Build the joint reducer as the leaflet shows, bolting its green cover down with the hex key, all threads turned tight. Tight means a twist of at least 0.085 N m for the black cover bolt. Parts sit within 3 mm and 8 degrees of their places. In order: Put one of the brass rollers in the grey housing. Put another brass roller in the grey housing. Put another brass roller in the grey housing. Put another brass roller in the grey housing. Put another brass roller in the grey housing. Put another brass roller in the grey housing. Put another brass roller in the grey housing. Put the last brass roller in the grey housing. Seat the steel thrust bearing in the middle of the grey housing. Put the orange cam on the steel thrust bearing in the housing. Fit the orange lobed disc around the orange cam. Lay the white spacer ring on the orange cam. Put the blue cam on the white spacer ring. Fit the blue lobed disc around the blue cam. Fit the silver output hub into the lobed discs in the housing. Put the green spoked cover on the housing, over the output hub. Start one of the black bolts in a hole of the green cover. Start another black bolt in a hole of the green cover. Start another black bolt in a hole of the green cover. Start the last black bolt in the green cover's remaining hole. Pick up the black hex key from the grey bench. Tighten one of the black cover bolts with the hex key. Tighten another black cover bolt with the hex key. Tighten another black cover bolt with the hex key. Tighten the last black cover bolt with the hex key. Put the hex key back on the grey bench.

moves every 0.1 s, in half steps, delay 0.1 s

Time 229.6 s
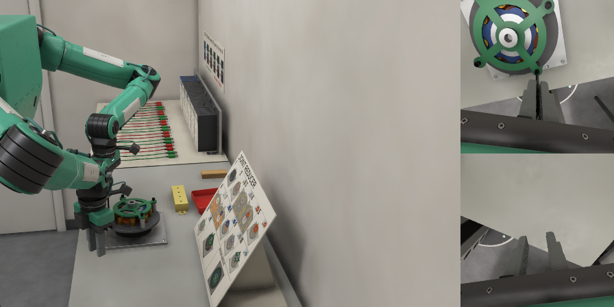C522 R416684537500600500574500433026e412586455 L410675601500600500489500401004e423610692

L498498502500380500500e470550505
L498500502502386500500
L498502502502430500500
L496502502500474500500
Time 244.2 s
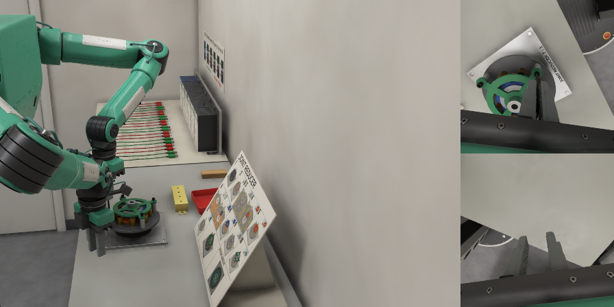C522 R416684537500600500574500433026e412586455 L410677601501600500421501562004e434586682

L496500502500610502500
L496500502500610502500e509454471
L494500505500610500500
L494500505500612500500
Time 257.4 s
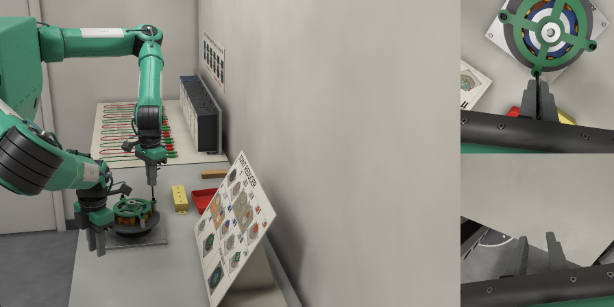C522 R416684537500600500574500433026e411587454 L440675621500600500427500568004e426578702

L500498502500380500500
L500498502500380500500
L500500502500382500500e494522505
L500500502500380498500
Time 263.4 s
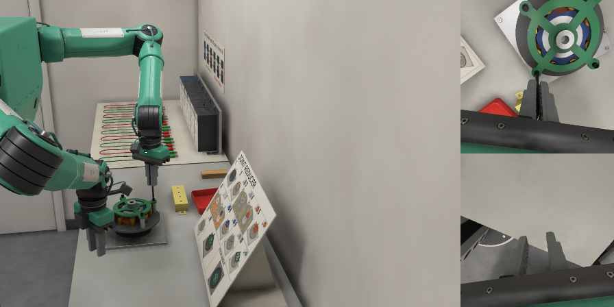C522 R416684537500600500574500433026e411587454 L440675621500600500408500540004e426577702

L500498500500380500500
L500498502500380500500e494522505
L498500502500380500500
L500498502500382500500
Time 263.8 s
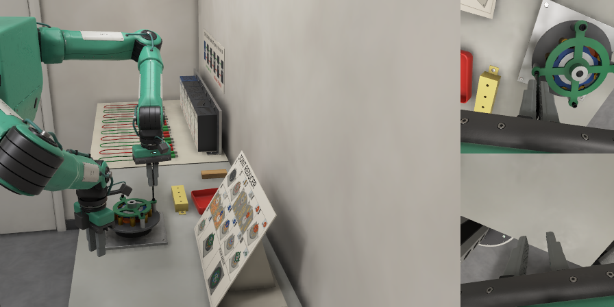C522 R416684537500600500574500433026e411587454 L441675621500600500411500455004e425582704

L500498502500380500500e493522507
L498498504502380500500
L496500504502382500500
L496500504500380500500e489528509
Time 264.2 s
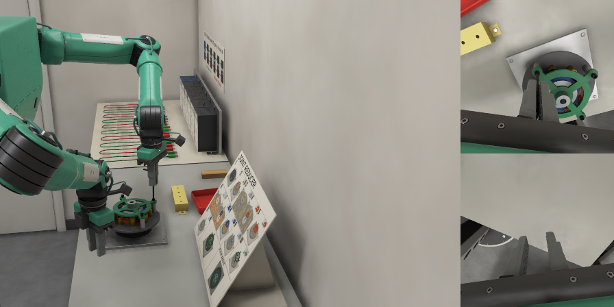C522 R416684537500600500574500433026e411586454 L441675621500600500478500402004e423587706

L498498504500380498500
L498498504502382500500e491524507
L494500503500380500500
L496498502500388500500e491524505
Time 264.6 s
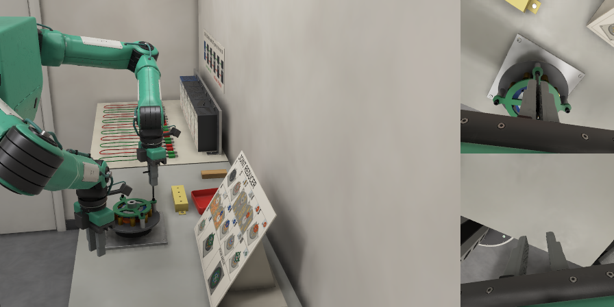C522 R416684537500600500574500433026e411587454 L441675622500600500561500421004e421593708

L496500502500428500500
L498502500
L498504500500496500500
L498504500
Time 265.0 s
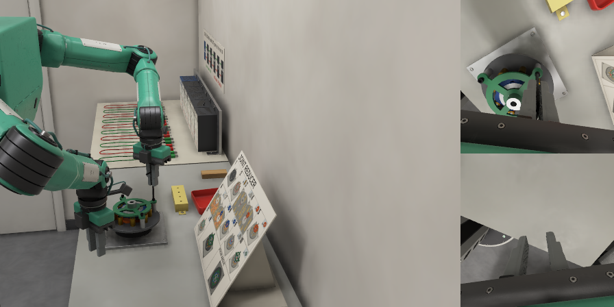C522 R416684537500600500574500433026e411587454 L441676622500600500589500454004e419597709

L496506500
L496506502
L496504502
hold
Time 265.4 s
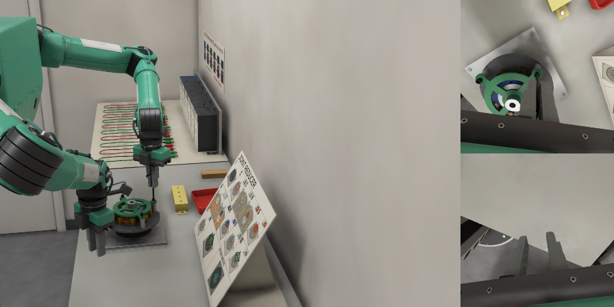C522 R416684537500600500574500433026e411587454 L441677622501600500589499454004e419597709

hold
L498500502500548500500
L500500500500598500500e513476491
L500500500502618500500
L498500498502620500500
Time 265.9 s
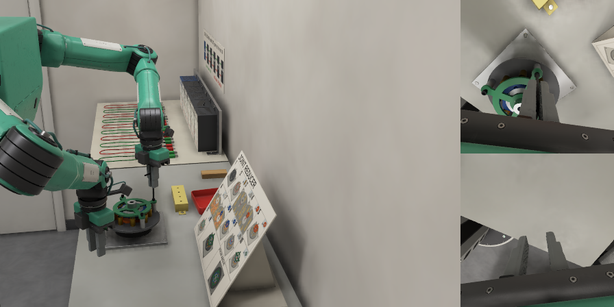C522 R416684537500600500574500433026e411587454 L441677622500600499568499427004e420595708

L498500500500620500500e513472489
L498500500500622500500
L498500498500618500500
L498500498500620500500e513474487
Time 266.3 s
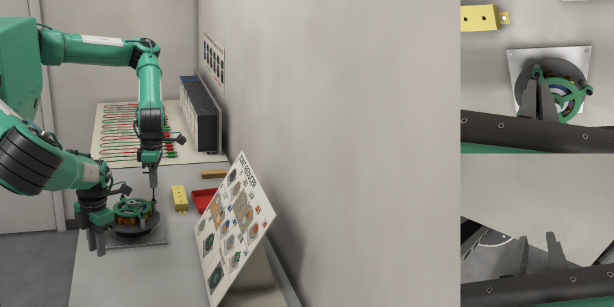C522 R416684537500600500574500433026e411587454 L441677621500600500486500401004e423589706

L496500500500620500500
L496500500500618500500
L496500500500620500500e509478489
L496500500500620500500
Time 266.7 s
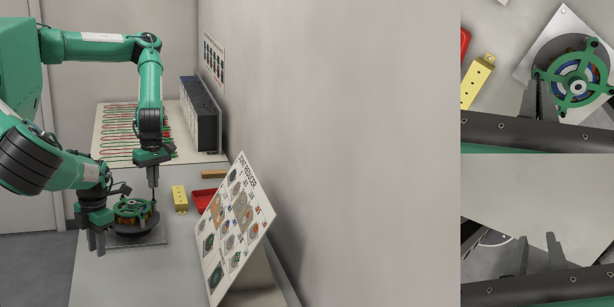C522 R416684537500600500574500433026e411587454 L441677621501600500410501457004e425583703

L494500501500622500500e509474489
L494500501500620500500
L496500502500620500500
L496500502500620502500e508478485
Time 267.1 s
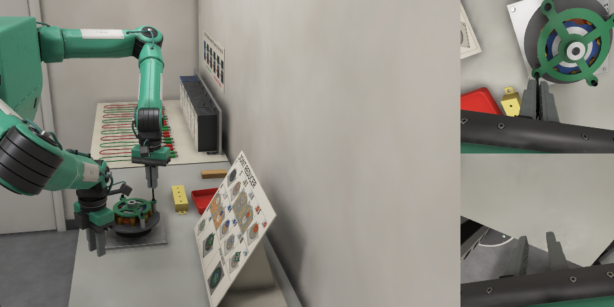C522 R416684537500600500574500433026e411587454 L440677621501600500406501533004e427579701

L496500502500618500500
L496500502500618500500
L496500504500620500500e506478485
L496500504500620500500
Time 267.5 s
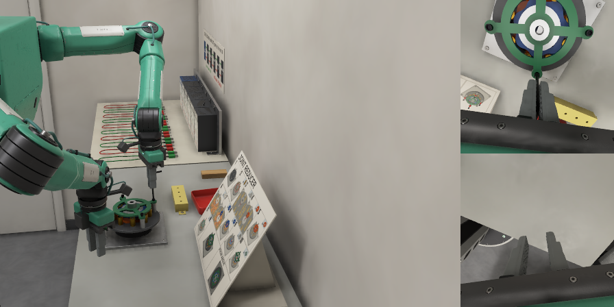C522 R416684537500600500574500433026e411586454 L440677621501600500466500594004e428574699

L496500504500618500500
L498500504500620500500
L498500504500620500500e506482483
L498500504500612500500
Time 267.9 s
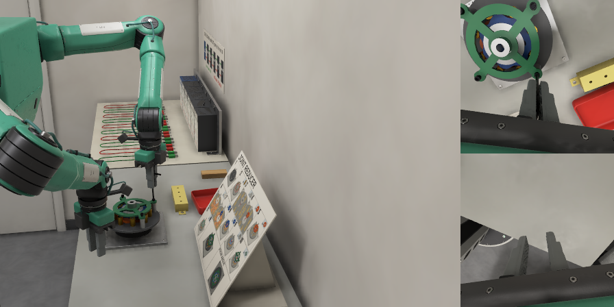C522 R416684537500600500574500433026e411587454 L440677622501600500560500580004e429568697

L498492502502570500500
L498486502502518500500
L496488500500456500500
L496494500500406500500e497510510
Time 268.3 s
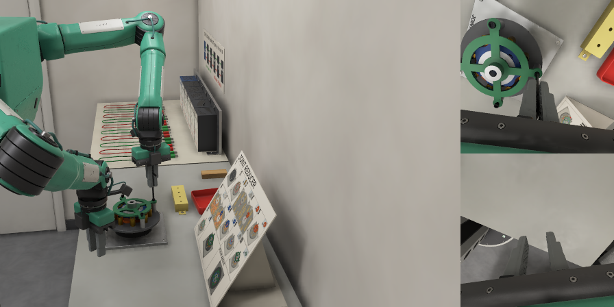C522 R416684537500600500574500433026e411587454 L440675622501600500585499553004e429566696

L496498500500384500500
L498500498500380500500
L498500498500382500500e497520508
L498498498500380500500
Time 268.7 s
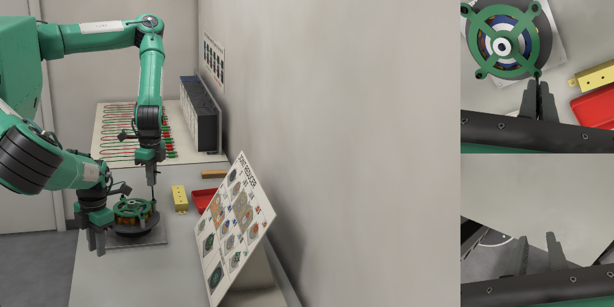C522 R416684537500600500574500433026e411586454 L440675621500600500528500596004e428569698

L498498498500382500500
L498498498500380500500e495524509
L500498500500380498500
L500498500500380498500e495522509
